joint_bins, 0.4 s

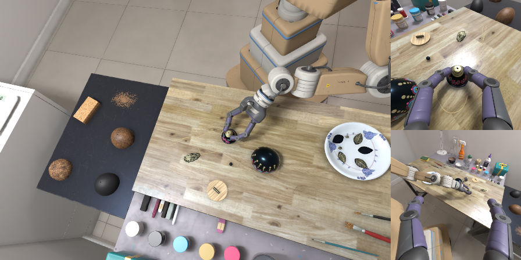R joints 96 17 -55 133 -72 -14 -138, 297 68 361, 24 82 -52, 96 -27 2, 126, tips 0 -74 146, 0 74 147. L joints 8 38 -27 113 1 -59 138, 496 331 40, 79 8 -61, 10 -100 0, 21, tips 0 23 149, 0 -15 149. Torso joints 441. Camera 619 589 839, -2 -38 -92, -87 47 -17

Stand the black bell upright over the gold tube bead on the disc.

127 128 128 128 128 127 127 255 128 128 128 128 128 128 141 119 166 125 63 116 157 13 128 128 128 128 128 128 129
